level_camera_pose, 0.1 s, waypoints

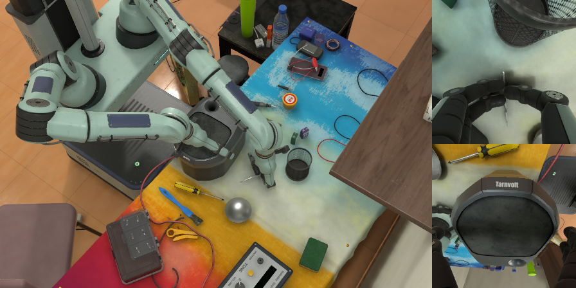R -111 1515 812, 25 91 34, -81 0 59, 152, tips 0 -118 157, 15 119 160, -15 119 160. L 86 1657 742, 0 100 0, 36 0 -93, 0, tips 0 11 158, 15 -7 159, -15 -7 159. Camera 2341, -4 89 46, 100 4 0
R472879453525591534419500559152t500500500i500500500m500500500 L522914435500600500536500407000t500500500i500500500m500500500

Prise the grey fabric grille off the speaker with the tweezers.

L522912436500600500537500407000t500480485i500516489m500516489
